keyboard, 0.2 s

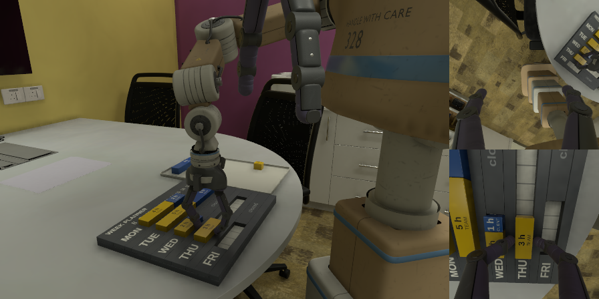R -42 359 589, 0 100 1, 90 0 -44, 30, tips 0 -24 146, 0 23 146. L 39 30 271, 0 100 0, -21 0 98, 126, tips 0 75 146, 0 -74 147. Base. Camera 399, 0 30 96, 100 1 0

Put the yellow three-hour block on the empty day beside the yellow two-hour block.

R> r13 w6 z4
